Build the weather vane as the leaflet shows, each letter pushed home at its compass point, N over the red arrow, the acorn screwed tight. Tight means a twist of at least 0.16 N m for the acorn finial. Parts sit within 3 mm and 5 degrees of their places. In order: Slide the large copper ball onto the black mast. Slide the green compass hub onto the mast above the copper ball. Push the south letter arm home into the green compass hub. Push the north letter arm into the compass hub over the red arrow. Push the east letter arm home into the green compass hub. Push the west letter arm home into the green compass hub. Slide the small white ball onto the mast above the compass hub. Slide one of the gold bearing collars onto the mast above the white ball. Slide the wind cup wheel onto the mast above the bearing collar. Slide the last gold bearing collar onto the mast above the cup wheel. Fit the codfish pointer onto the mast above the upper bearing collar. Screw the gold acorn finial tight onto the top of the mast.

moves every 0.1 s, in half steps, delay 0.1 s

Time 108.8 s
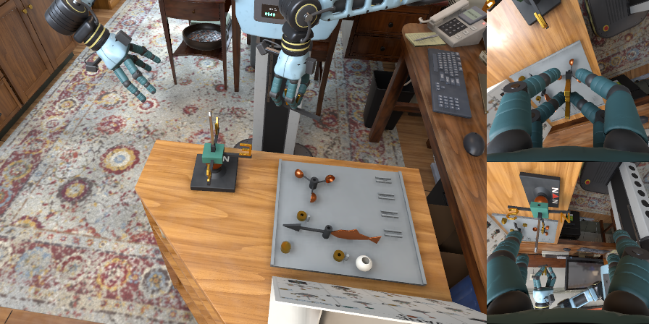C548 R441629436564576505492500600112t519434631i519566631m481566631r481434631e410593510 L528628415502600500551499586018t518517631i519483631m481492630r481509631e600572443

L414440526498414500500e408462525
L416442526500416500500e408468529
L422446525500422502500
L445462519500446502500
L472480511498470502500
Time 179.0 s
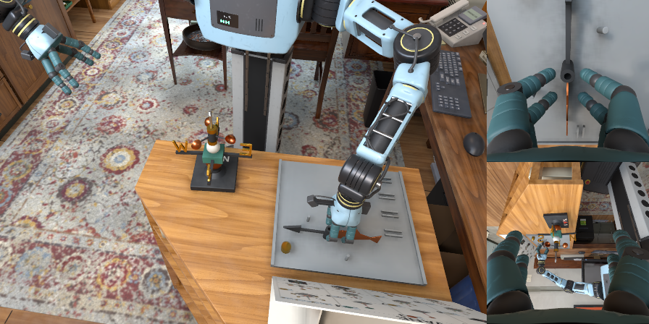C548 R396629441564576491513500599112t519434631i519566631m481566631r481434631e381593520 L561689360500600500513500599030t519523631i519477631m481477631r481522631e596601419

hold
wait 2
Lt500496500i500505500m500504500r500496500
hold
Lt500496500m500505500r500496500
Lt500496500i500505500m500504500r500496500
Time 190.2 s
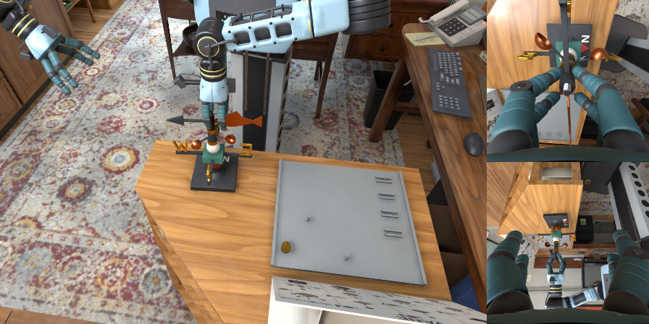C548 R396629442564576491513500599112t519434631i519566631m481566631r481434631e381593520 L485646414500600498506502600010t520512636i519486633m481481631r481517630e560574414

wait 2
L508506499t499495498i500506498
Lt499500500i500501500
Lt500502500i500498500m500498500r500502500
Lt500504500i500496500m500495500r500505500
L506504501t499512497i500491499m500490500r500511501
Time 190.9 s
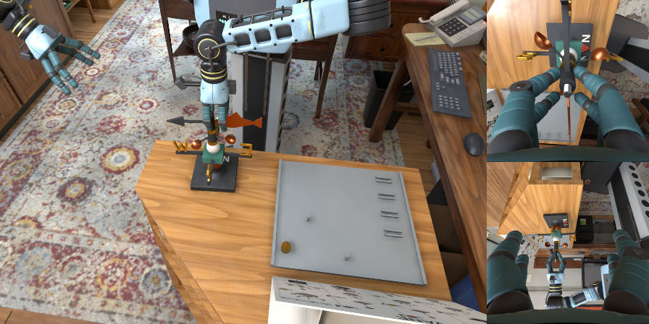C548 R396629441564576491513500599112t519434631i519566631m481566631r481434631e381593520 L485647414500600498506502600014t520515636i519485633m481481631r481517630e560575414

Lt499517495i500487498m500486500r500516501
Lt499511495i500492498m500492499r500510500
Lt500502497i500497498m500500499r500503500
Lt500497499m500506499r500496500
Lt500496500m500505500r500494500
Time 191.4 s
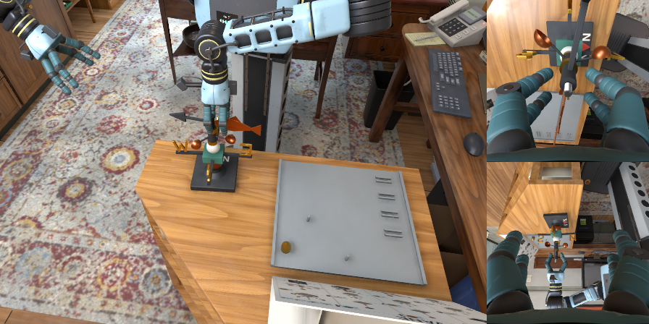C548 R396629441564576491513500599112t519434631i519566631m481566631r481434631e381593520 L486647414501600498506502600039t519529631i519474631m481470631r481531631e560575414

hold
hold
hold
hold
L502488502
L502464502
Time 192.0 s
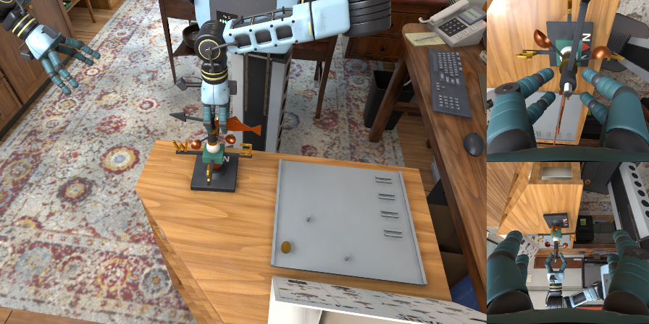C548 R396629441564576491513500599112t519434631i519566631m481566631r481434631e381593520 L486647414501600498506502600034t519525631i519474631m481474631r481525631e560575414

L502442502
L504432502
L504440502e506472513
L504464502
hold
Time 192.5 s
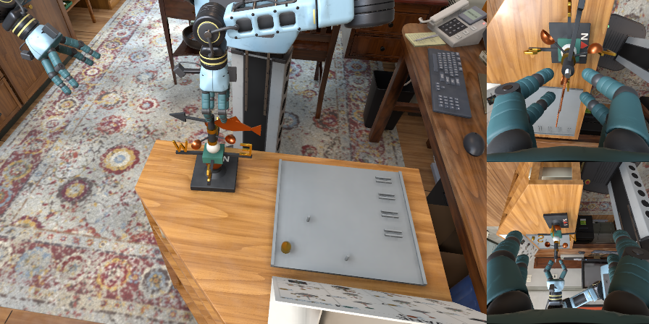C548 R396629441564576491513500599112t519434631i519566631m481566631r481434631e381593520 L486637414501600498506502600034t519525631i519474631m481474631r481525631e562571416

hold
hold
hold
L504476502t500501500i500499500m500499500r500501500
L504456499500498502500
L517452480500494502500
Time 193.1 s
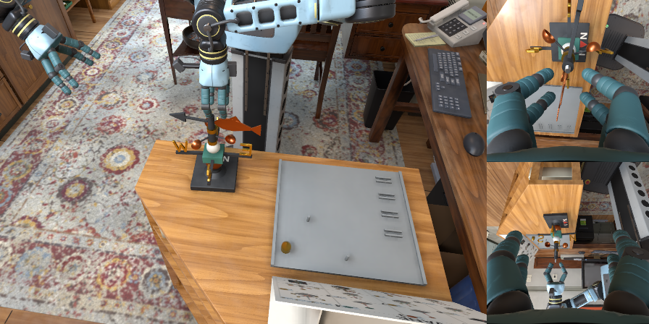C548 R396629441564576491513500599112t519434631i519566631m481566631r481434631e381593520 L486634414501600498506502600034t519525631i519474631m481474631r481525631e562570416

L529470457501488504500
L544508433501484504500
L554544418501480506500
L559568413500478504500e545534491
L561578411499478506500e543534493
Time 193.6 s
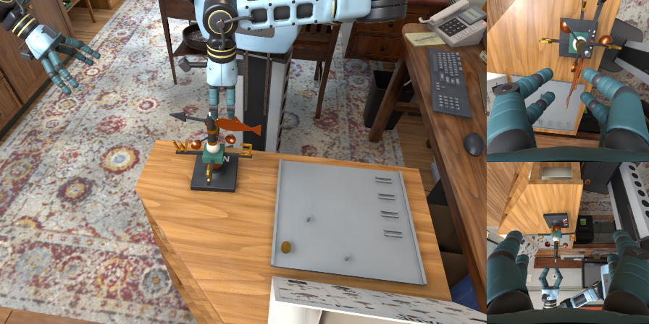C548 R396629441564576491513500599112t519434631i519566631m481566631r481434631e381593520 L492632403498600499497501600036t519526631i519474631m481474631r481526631e570573416

L559580411499476506500
L559580411499476506500
L561582411497476506500
L562582409497478506500
L562582409497478506500
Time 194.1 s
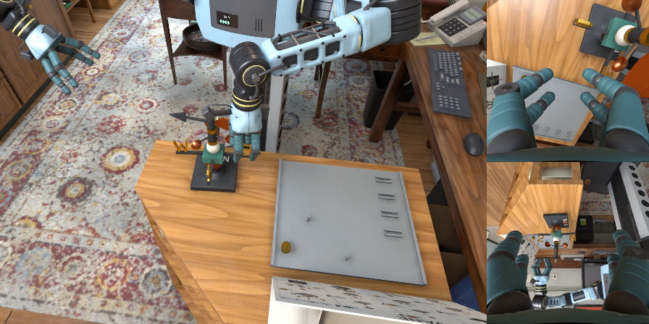C548 R396629441564576491513500599112t519434631i519566631m481566631r481434631e381593520 L504648384494600498480500598036t519526631i519474631m481474631r481526631e578581414

L562582409497478506500
L559582411497476506500
L559580411497476506500e501540492
L559580411497476506500e493540491
L559580411495478505500e487542490
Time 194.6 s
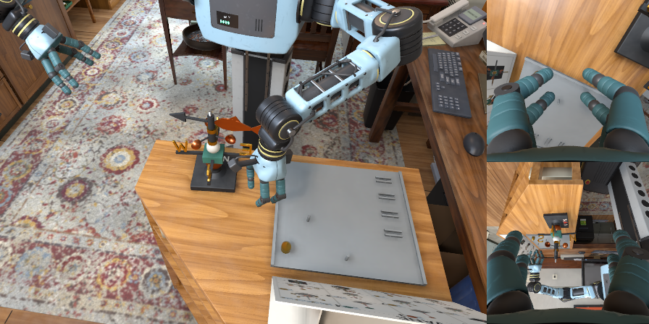C548 R396629441564576491513500599112t519434631i519566631m481566631r481434631e381593520 L515662367491600497466500594036t519526631i519474631m481474631r481526631e580589413

L555576416495480505500e481544490
L549568425495482505500
L534546450496486503500
hold
L507508491
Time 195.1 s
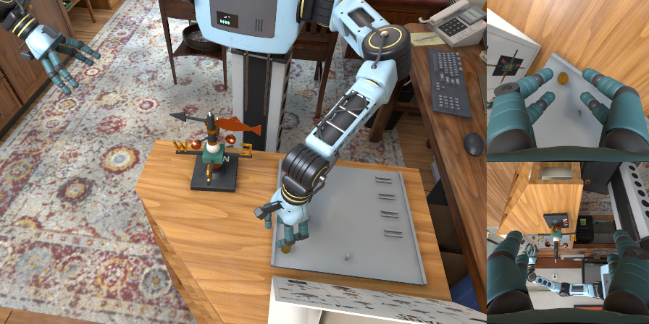C548 R396629441564576491513500599112t519434631i519566631m481566631r481434631e381593520 L525677351488599494453499588036t519526631i519474631m481474631r481526631e577598411

hold
hold
hold
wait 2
L498500502
hold
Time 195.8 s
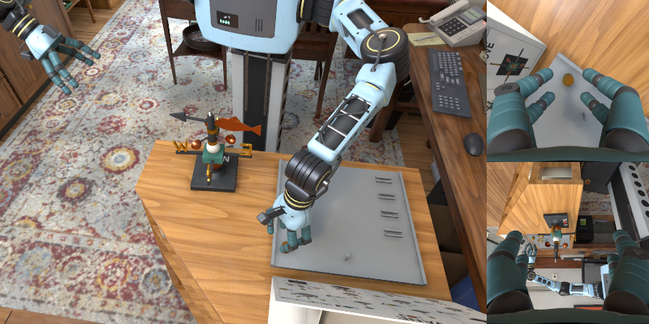C548 R396629441564576491513500599112t519434631i519566631m481566631r481434631e381593520 L526678350488599493452500588036t519526631i519474631m481474631r481526631e577599411

hold
hold
hold
L502520502
L502540502
L502556502
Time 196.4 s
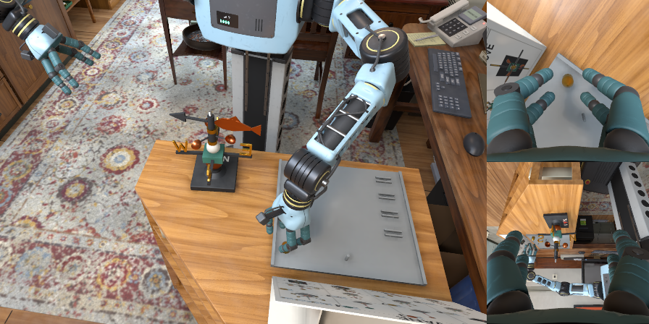C548 R396629441564576491513500599112t519434631i519566631m481566631r481434631e381593520 L525678350488599493452500588036t519526631i519474631m481474631r481526631e576599411

L502560502
L502556500
L502550500
L502542502500500502500
L502534502
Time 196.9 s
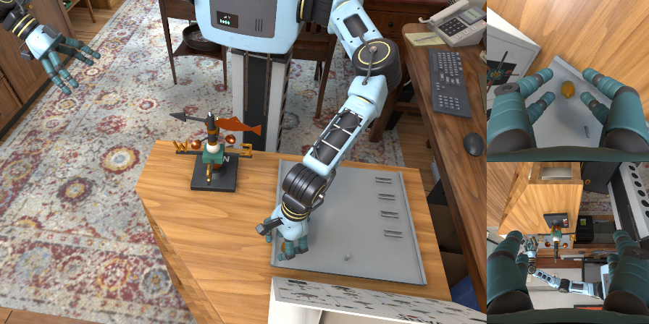C548 R396629441564576491513500599112t519434631i519566631m481566631r481434631e381593520 L525690349488599493452500588036t519526631i519474631m481474631r481526631e573606410

L502522502
hold
L502506500
hold
hold
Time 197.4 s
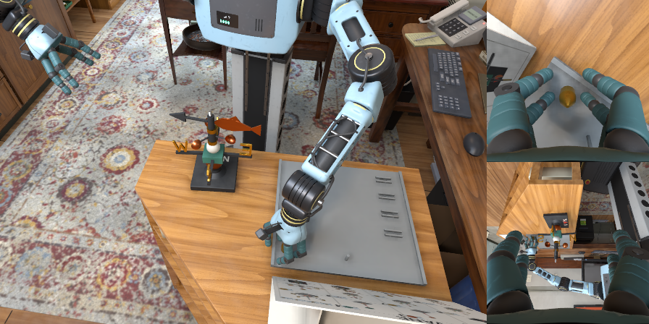C548 R396629441564576491513500599112t519434631i519566631m481566631r481434631e381593520 L525694350487599493452500588036t519526631i519474631m481474631r481526631e572608411

hold
Lm500507502r500493502
Lm500509500r500492500
Lm500510500r500491500
L502500502m500511498r500489498
Lm500511498r500489498
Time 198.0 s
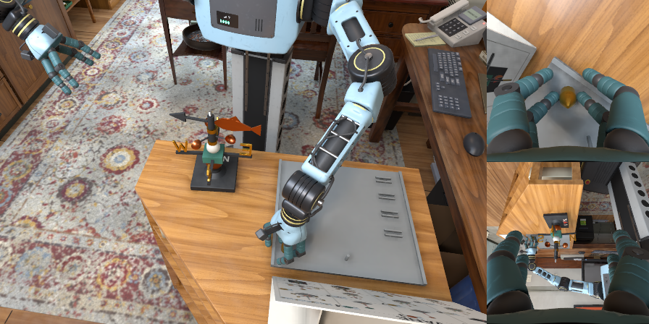C548 R396629441564576491513500599112t519434631i519566631m481566631r481434631e381593520 L525694349487599493452500588036t519526631i519474631m481481632r481520632e572608411

Lm500511497r500489498
hold
Lm500511497
hold
hold
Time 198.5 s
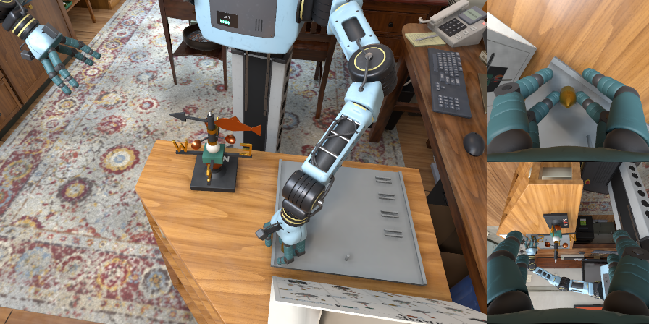C548 R396629441564576491513500599112t519434631i519566631m481566631r481434631e381593520 L526693350487599493452500588036t519526631i519474631m481482632r481518632e573608411

L500474504
L495446509500498500500e514462500
Re500496496 L482420530500494500500e524438503
L467406554500488500500
L455402573500484500500
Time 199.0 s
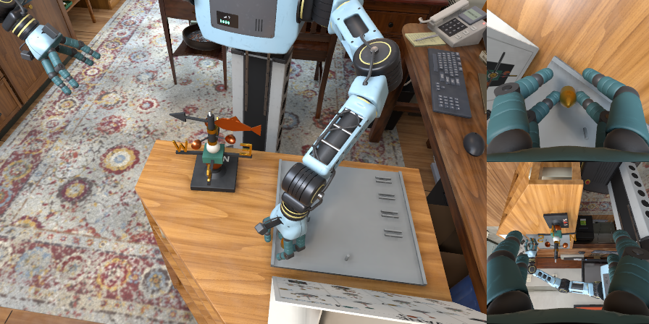C548 R396629441564576492513500599112t519434631i519566631m481566631r481434631e381593520 L524687351487599493451500587036t519526631i519474631m481482632r481518633e575603411

L447400584502484500500
L443402588502482500500
L443404590502482500500
L443404590502482500500e501438512
L443402590502482500500e493440511
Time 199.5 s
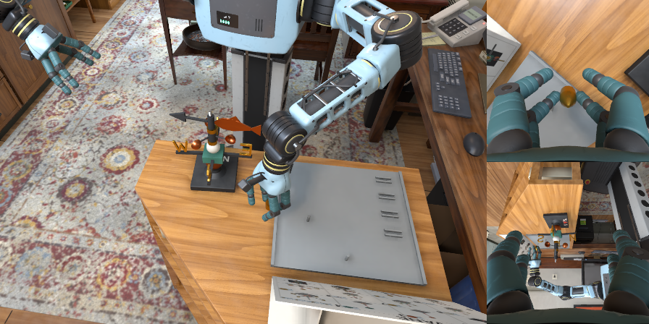C548 R396629441564576492513500599112t519434631i519566631m481566631r481434631e381593520 L514667366488599491441500581036t519526631i519474631m481482632r481518633e581590413

L443402590502482500500e484438512
L443402590502482500500e478442511
L443404590500482500500e472442513
L442404592500482500500e468442514
L440406593500482500500e460442515
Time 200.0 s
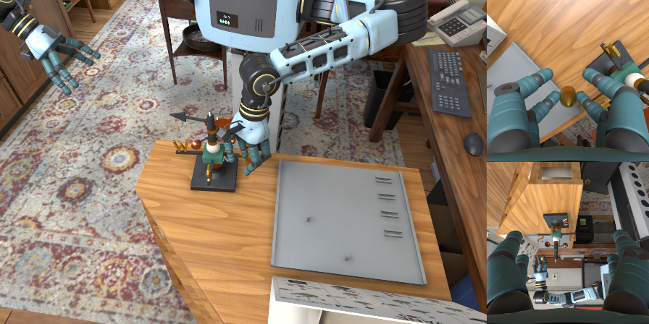C548 R396629441564576492513500599112t519434631i519566631m481566631r481434631e381593520 L502647384489599490431500573036t519526631i519474631m481482632r481518633e579578416

L438410595502482500500e454442516
L435422601502480500500
L433438605502480500500
L437470599502480500500
L445500586502482500500
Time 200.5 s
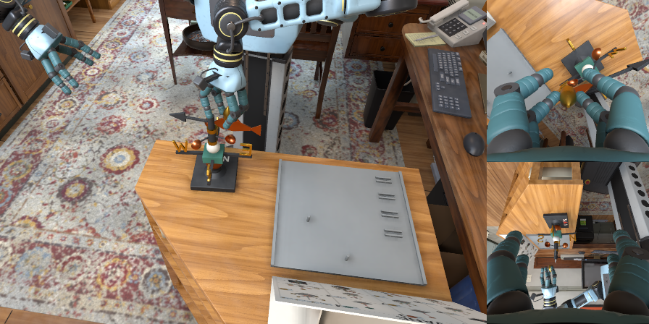C548 R396629441564576492513500599112t519434631i519566631m481566631r481434631e381593520 L489629403491599488422500563036t519526631i519474631m481482632r481518633e570566419

L465512556
L484512530
hold
hold
hold
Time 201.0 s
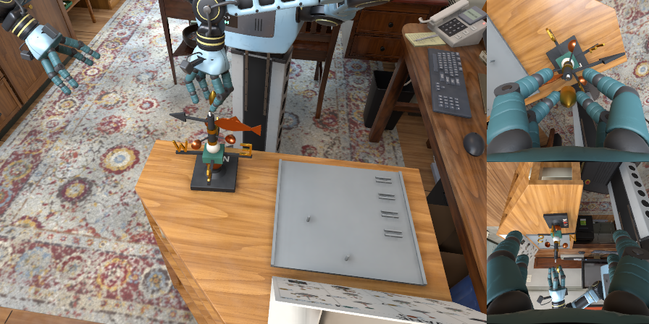C548 R396629441564576491513500599112t519434631i519566631m481566631r481434631e381593520 L481629414492599488418500557036t519526631i519474631m481482632r481518633e562563420

hold
L497504494
L492506485
L491508479500500502500
L491510479
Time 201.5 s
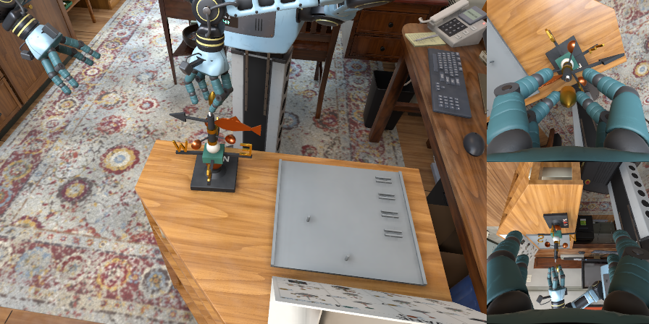C548 R396629442564576491513500599112t519434631i519566631m481566631r481434631e381593520 L480630413492599488418500557036t519526631i519474631m481482632r481518633e561564419

L494514487
L499516494e492498501
L502518500
L502520500
L502520502
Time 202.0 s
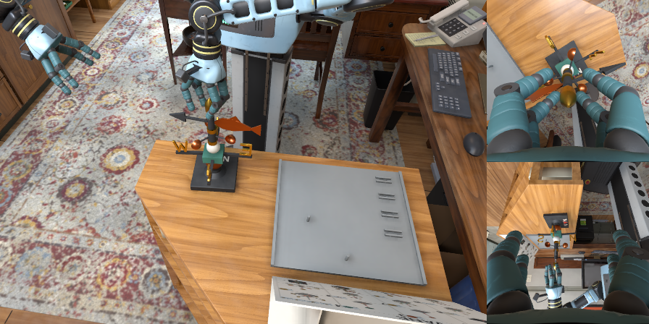C548 R396629441564576491513500599112t519434631i519566631m481566631r481434631e381593520 L479632410491599488418499557036t519526631i519474631m481482632r481518633e560565419

L502520500
hold
hold
L504504502
hold
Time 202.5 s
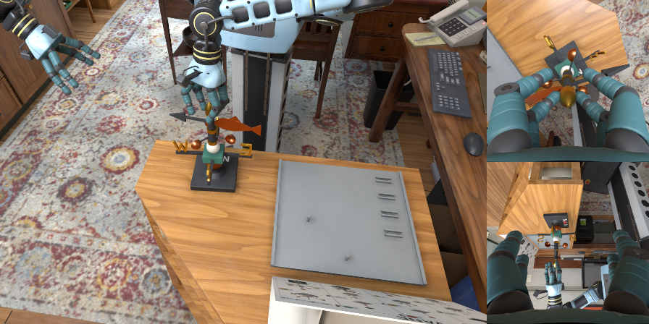C548 R396629442564576491513500599112t519434631i519566631m481566631r481434631e381593520 L479635410491599488418499557036t519526631i519474631m481482632r481518633e559566419

hold
L498502504500530498500
L493502507500566498500
L490502513500604498500
L492502517500628500500e508534483
L493502521500640500500e508532485
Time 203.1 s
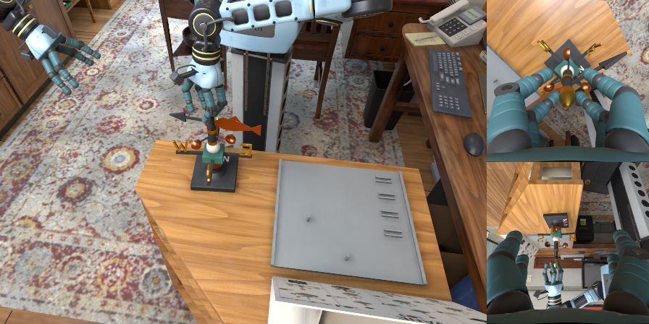C548 R396629441564576491513500599112t519434631i519566631m481566631r481434631e381593520 L478635411489599491437500577036t519526631i519474631m481482633r481518633e559568417

L497502522500646502500e506534485
L503502523500646502500e504538484
L507502523500648502500e498536486
L511502522500648500500
L514502518500648500500
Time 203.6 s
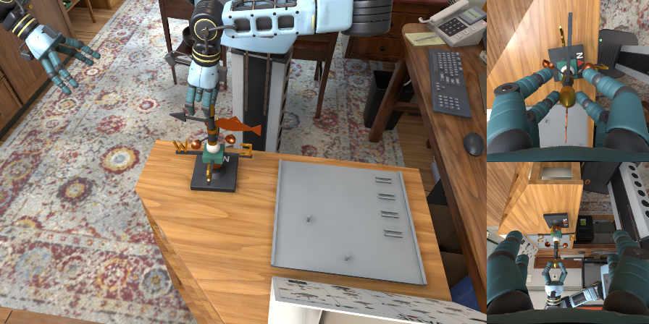C548 R396629441564576491513500599112t519434631i519566631m481566631r481434631e381593520 L477635415487599504532500595036t519526631i519474631m481482633r481518633e561576414

L516502516500648500500e485530490
L519502512500648500500e485526492
L521502509500648500500e482516496
L522502505500648500500
L522502501500648500500
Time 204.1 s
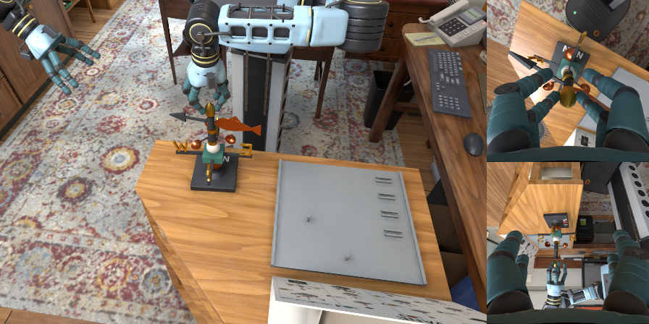C548 R396629441564576491513500599112t519434631i519566631m481566631r481434631e381593520 L481635418498599513599500510036t519526631i519474631m481482633r481518633e558583412

L521502496500648500500e480514498
L521504491500648498500e480506500
L518502488500648498500
L514502486498648500500
L510502483500648500500
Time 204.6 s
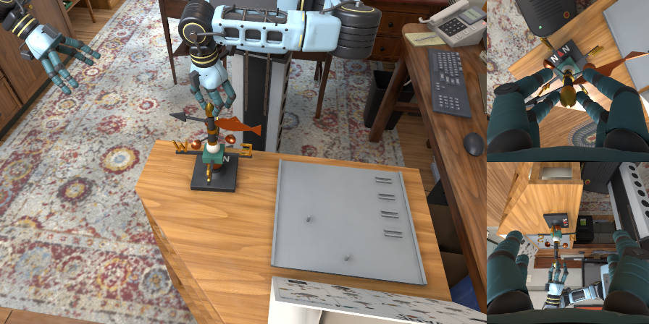C548 R396629441564576491513500599112t519434631i519566631m481566631r481434631e381593520 L484635417510599509567500426036t519526631i519474631m481483633r481519633e556585411

L506502481500648500500e494506499
L502502480498648500500e494498501
L498502482498648500500e500500500
L494502483498648500500e502498500
L490502485498648500500
